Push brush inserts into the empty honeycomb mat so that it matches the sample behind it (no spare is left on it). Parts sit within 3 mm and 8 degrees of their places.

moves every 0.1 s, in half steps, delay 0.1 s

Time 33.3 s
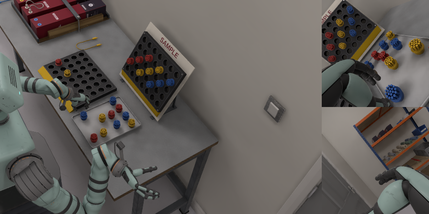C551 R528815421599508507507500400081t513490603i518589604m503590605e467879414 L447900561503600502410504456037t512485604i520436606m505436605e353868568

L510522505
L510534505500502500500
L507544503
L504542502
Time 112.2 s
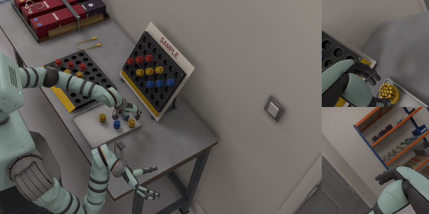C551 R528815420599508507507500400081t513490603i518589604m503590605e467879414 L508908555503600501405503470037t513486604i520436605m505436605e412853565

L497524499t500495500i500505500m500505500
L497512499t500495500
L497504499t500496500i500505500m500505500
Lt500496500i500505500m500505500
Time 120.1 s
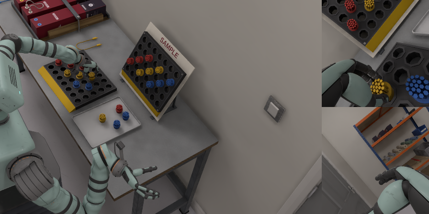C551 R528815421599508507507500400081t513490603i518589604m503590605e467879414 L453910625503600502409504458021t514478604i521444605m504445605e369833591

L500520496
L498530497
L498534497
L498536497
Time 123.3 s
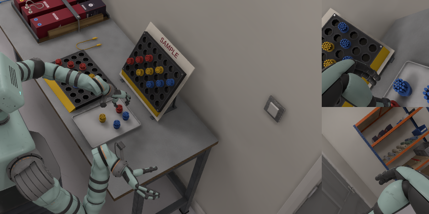C551 R528815421599508507507500400081t513490603i518589604m503590605e467879414 L495899567508600505406509466037t513486605i520436605m506436606e396853576

L509508485494500506500
hold
L497498499500500500500
hold
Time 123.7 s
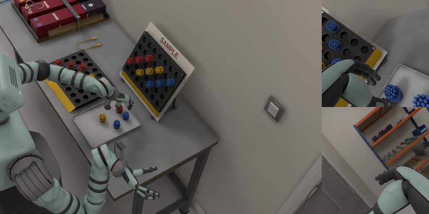C551 R528815421599508507507500400081t513490603i518589604m503590605e467879414 L497901564503600502406503466037t513486605i520436605m506436606e402853573

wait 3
L498498501
L498498504
hold
hold
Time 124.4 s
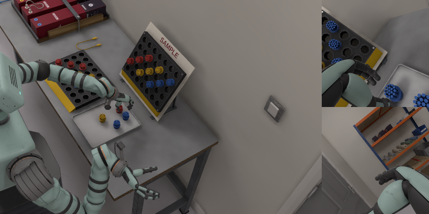C551 R528815421599508507507500400081t513490603i518589604m503590605e467879414 L497901565503600502406503466037t513486605i520436605m506436606e402852573

hold
L504508500
L511520502
L511532502
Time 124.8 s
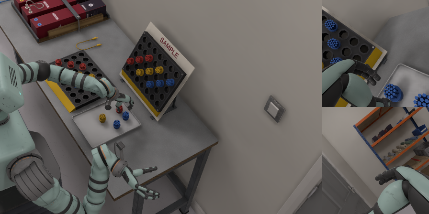C551 R528815421599508507507500400081t513490603i518589604m503590605e467879414 L498903565503600502406503466037t513486605i520436605m506436606e402853573

L508540502
L503538501
L499530498t500496500i500503500m500503500
L497520499t500494500i500505500m500506500
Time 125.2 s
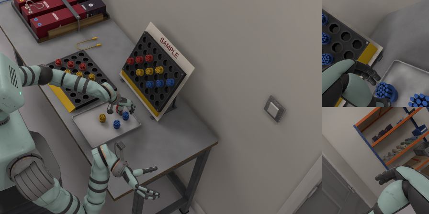C551 R528815421599508507507500400081t513490603i518589604m503590605e467879414 L500911566503600502406503466037t513486605i520436605m506436606e404855570

L499512498t500494500
Lt500495500i500505500m500506500
Lt500495500i500505500m500506500
Lt500501500i500505500m500501500
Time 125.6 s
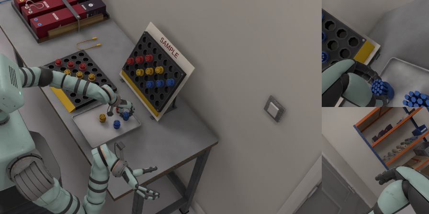C551 R528815421599508507507500400081t513490603i518589604m503590605e467879414 L500914565503600502406503466025t513480605i520442605m506442606e405857568

Lt500496499i500501500m500502499
L497494499t501489497i500503499m499505498
L497484499t501483495i499505498m499507497
L497468502499500498500t501485496
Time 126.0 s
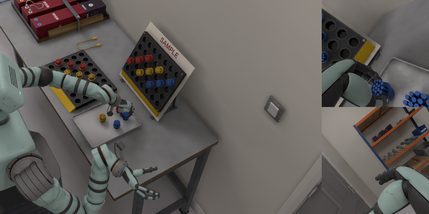C551 R528815421599508507507500400081t513490603i518589604m503590605e467879414 L500913566503600502406503466023t513479604i520443605m505443606e405856568

L489446509503496493500i499507498m500508497
L479434518507492486500
L462438536512488478500t501485496e444496536
L447450558517484475500t501484496i499508498m500509497e426502536
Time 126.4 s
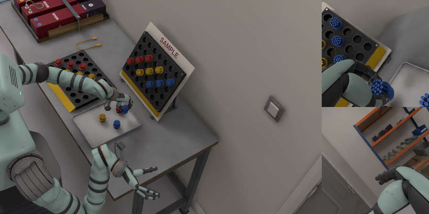C551 R528815420599508507507500400081t513490603i518589604m503590605e467879414 L497902569511599506408512462022t513478604i520443605m505444605e400855572

L435466573519482474500e416510528
L429482579517480478500e415510519
L430492583506480491500e430494521
L432500584494480506500e448476526
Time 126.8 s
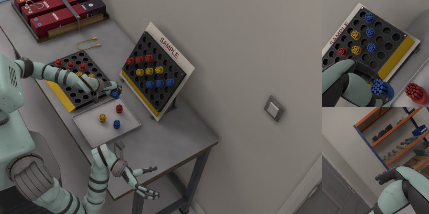C551 R527815421599508507507500400081t513490603i518589604m503590605e467879414 L484896585525595520418531453022t513478604i520443605m505444605e382856579

L436510581485482517500e464466525
L441520578480482520500e476464522
L451532565480484520500
L464540544483486518500
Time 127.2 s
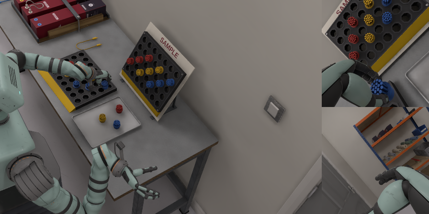C551 R528815421599508507507500400081t513490603i518589604m503590605e467879414 L470900602512599510422516439022t513478604i520443605m505444605e373850584

L482534524487490513500
L493524507493494507500
L497510499497498502500
hold
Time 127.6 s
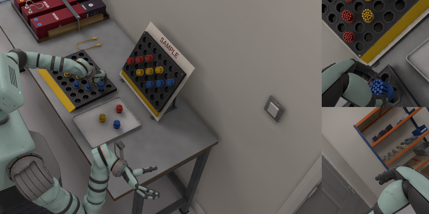C551 R528815421599508507507500400081t513490603i518589604m503590605e467879414 L466907607503600502426504433022t513478604i520443605m505444605e374849584

hold
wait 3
L501496497
hold
hold
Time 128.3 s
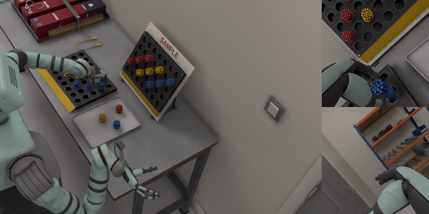C551 R528815421599508507507500400081t513490603i518589604m503590605e467879414 L466907607503600502426504433022t513478604i520443605m505444605e375849584

hold
L500504496501500502500
L500512496
L498518497
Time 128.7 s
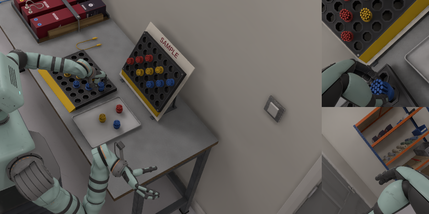C551 R527815421599508507507500400081t513490603i518589604m503590605e467879414 L467909606503600502426503433022t513478604i520443605m505444605e375849584

L499522498
L499514498
hold
hold
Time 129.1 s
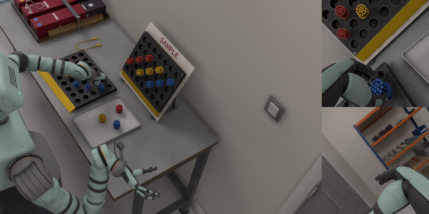C551 R527815420599508507507500400081t513490603i518589604m503590605e467879414 L467912606503600502426504433022t513478604i520443605m505444605e376851583

hold
L499494498
L499486498500498500500
L499486498500484500500
L498490497500474500500
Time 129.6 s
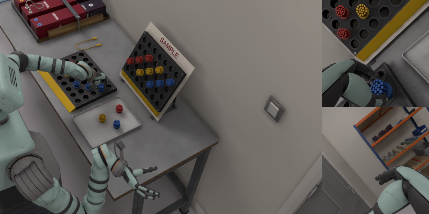C551 R528815421599508507507500400081t513490603i518589604m503590605e467879414 L467911606502600502426503433022t513478604i520443605m505444605e376851583

L498502497500482500500
L498512497
hold
L499510498500500500500
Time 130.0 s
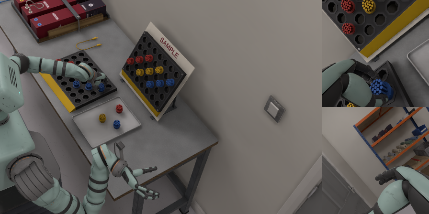C551 R527815420599508507507500400081t513490603i518589604m503590605e467879414 L467911606502600502435503424022t513478604i520444605m505444605e377853582

L499508498
hold
L498506497t502481494i498509498m500510497
L498518497500504500500t503475491i498512496m499513495
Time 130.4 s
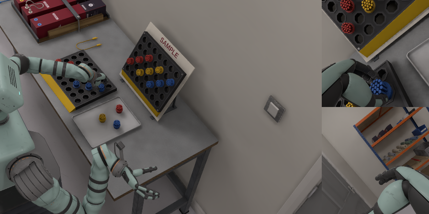C551 R528815421599508507507500400081t513490603i518589604m503590605e467879414 L467912606503600503435504424022t513478604i520444605m505444605e377853581

L497530499500508500500t503474490i498513496
L497538499498508501500
L497540499499504503500m500513495
L497534499
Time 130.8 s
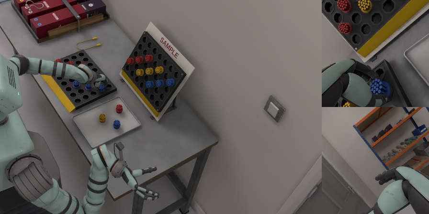C551 R527815420599508507507500400081t513490603i518589604m503590605e467879414 L467914606503600503432504427021t513477604i519444605m505444605e378854581

L496528498t502480494i499509498m500510497
L497514499t500493499i500503499m500504499
L497500499t500501500i500501500m500501500
L497496499t500502500i500499500m500499500
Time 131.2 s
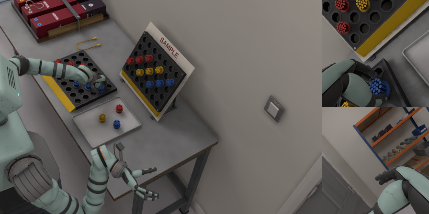C551 R527815420599508507507500400081t513490603i518589604m503590605e467879414 L467915606502600503432504427021t513477604i520443605m505443605e378854581

Lt500502500m500499500
Lt500502500i500498500m500497500
L498496497t500503500i500497500m500496500
L499494498i499497500
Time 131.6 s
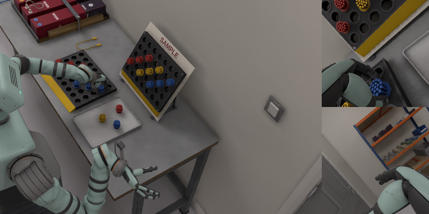C551 R528815421599508507507500400081t513490603i518589604m503590605e467879414 L466915606502600503432503427026t513480604i520441605m505442605e377854581

L499484498
L499470498i500499500e498484511
L496446500507500496500m500499501e486478516
L491422501515500493500t500503501i501497500m501496501e475476516
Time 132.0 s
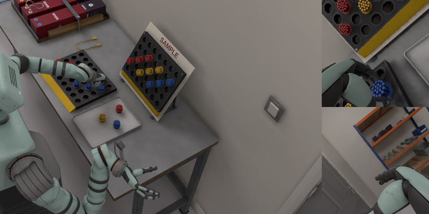C551 R528815421599508507507500400081t513490603i518589604m503590605e467879414 L466912606502600503432503427031t513483604i519438605m505439604e376852582

L481408503521500492500t500509500i501491500m501491500e466472517
L468406506522500490500t500513500i500487500m501487500e457470518
L452420514522500490500t500511500e441468516
L437438521522500490500i500494500m500494500e429466512
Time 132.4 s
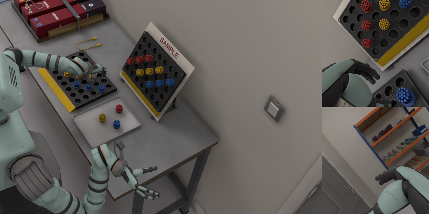C551 R528815421599508507507500400081t513490603i518589604m503590605e467879414 L463893608508598517433518428047t513490604i520430605m506430605e368846586

L421464529524498489500e418466505
L411486531522498490500
L416494528521500492500
L430498524517500494500
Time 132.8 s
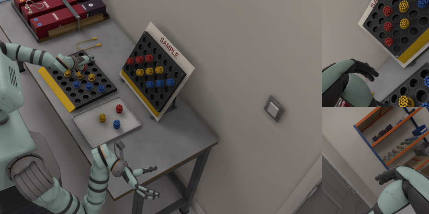C551 R528815421599508507507500400081t513490603i518589604m503590605e467879414 L447885614516593533435535432060t513497604i520424605m506425605e351839587

L451500517511500495500
L470500509508500497500
L488498503
L497498499502500499500
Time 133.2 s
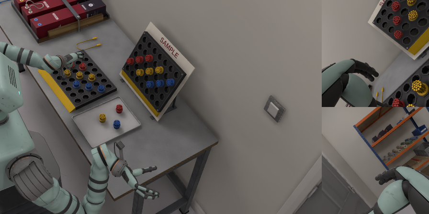C551 R527815421599508507507500400081t513490603i518589604m503590605e467879414 L435885618520589542436544437060t513497604i520424605m506424605e340835585

hold
hold
hold
hold
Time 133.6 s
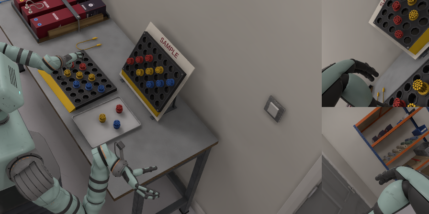C551 R528815421599508507507500400081t513490603i518589604m503590605e467879414 L435885619520588542436545437060t513497604i520424605m506424605e340835585

L499496498
hold
hold
hold
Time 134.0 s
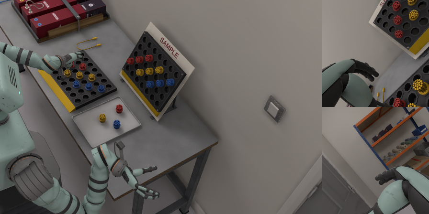C551 R527815421599508507507500400081t513490603i518589604m503590605e467879414 L435885619520588542437545437060t513497604i520424605m506424605e340835585

hold
hold
hold
hold
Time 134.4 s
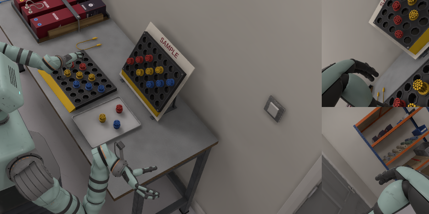C551 R528815421599508507507500400081t513490603i518589604m503590605e467879414 L435885619520588542437545437060t513497604i520424605m506424605e340835585

done
